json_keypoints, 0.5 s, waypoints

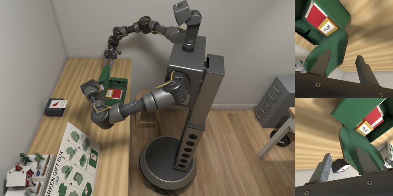R 655 -266 983, 7 63 -78, -89 39 23, 53. L 607 48 980, 25 -58 -77, 74 63 -23, 53. Base. Camera 69 969 1976, 13 -69 -71, -97 -24 5
{"right": {"points": [646.2, -341.0, 1076.5, 687.6, -280.3, 974.9, 622.1, -251.8, 991.7]}, "left": {"points": [576.7, 117.8, 1073.1, 633.9, 71.0, 971.7, 579.6, 25.1, 988.6]}, "base": [0.0, 0.0, 0.000]}

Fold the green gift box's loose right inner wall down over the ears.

{"right": {"points": [625.7, -373.2, 1119.2, 666.9, -319.5, 1013.5, 599.0, -294.0, 1025.5]}, "left": {"points": [534.9, 143.2, 1102.9, 603.1, 104.5, 1005.7, 556.2, 55.0, 1017.1]}}
